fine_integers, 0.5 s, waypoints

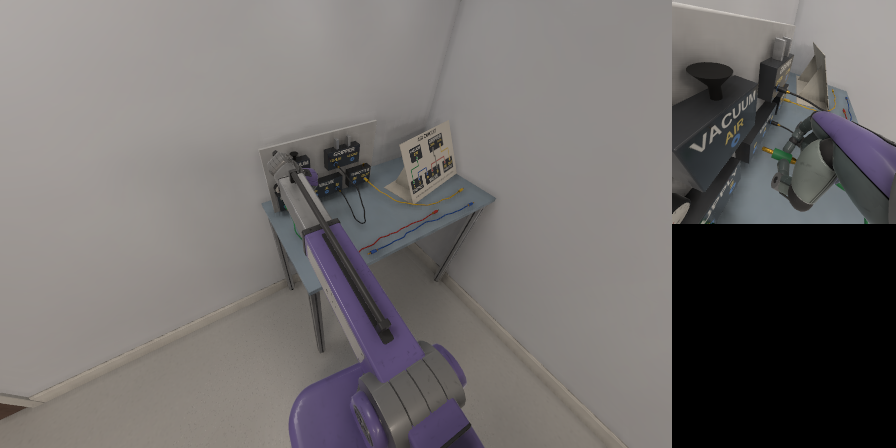R 813 -34 187, 39 5 -92, 11 -99 -1, 0, tips 17 36 104, 19 58 103, 7 32 70, -8 28 64, -17 30 56. Base. Camera 32 142 775, 65 -26 -72, -37 -93 0
81269,-3382,18736,-30443,-1680,-6309,0,1664,3607,10423,1899,5803,10319,686,3247,7020,-814,2836,6443,-1673,3049,5622,0,0,0

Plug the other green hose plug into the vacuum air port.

83271,-2668,18336,-30408,-2159,-6429,5,1655,4108,9973,2084,5105,9873,686,3247,6920,-776,2895,6345,-1573,3067,5778,-1,21,1
